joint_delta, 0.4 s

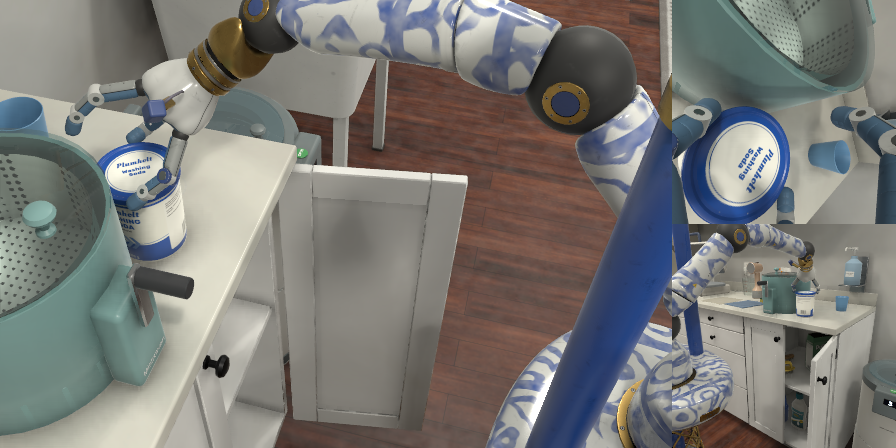R joints -76 38 9 64 40 44 -1, 34 718 1053, -44 65 -62, 58 73 35, 109, tips 0 -69 146, 47 27 147, -55 34 146. Torso joints 439. Camera -492 228 1654, 63 25 -73, 37 -93 1

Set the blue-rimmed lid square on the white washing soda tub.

R502504501497501500499503t500498500i501501500m500500500
